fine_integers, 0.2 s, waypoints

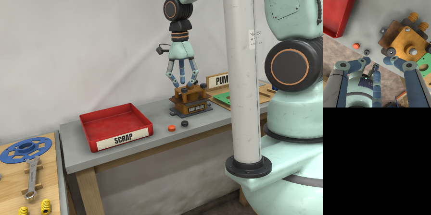R 349 110 147, -1 0 -100, 5 -100 0, 34, tips 0 -25 146, 22 12 146, -22 12 147. Base. Camera -411 515 408, 86 -35 -38, -41 -91 -9
34945,11014,14693,31388,744,-167,3438,0,-2538,14621,2180,1222,14625,-2194,1240,14692,0,0,0

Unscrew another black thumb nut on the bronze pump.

36355,10143,14693,30747,-6336,-41,3440,0,-2614,14646,2186,1233,14620,-2179,1241,14697,-4,-7,0
